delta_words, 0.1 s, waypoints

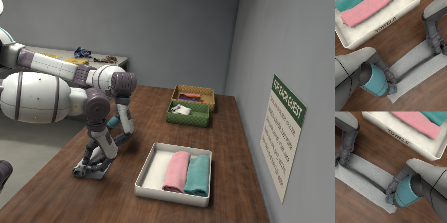R -222 560 975, -57 80 18, 82 58 -2, 0, tips 22 45 154, 30 64 155, 6 63 154. L -191 559 1153, -60 80 1, -77 -58 27, 0, tips 21 -41 155, 29 -62 155, 6 -61 154. Base. Camera 1402, 3 33 94, 100 -9 0

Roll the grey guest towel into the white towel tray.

R right 0 tipaway 0t501518494i499488495m500497499 L left 1 tipaway 0t501480494i499510497m500504498 B500500500
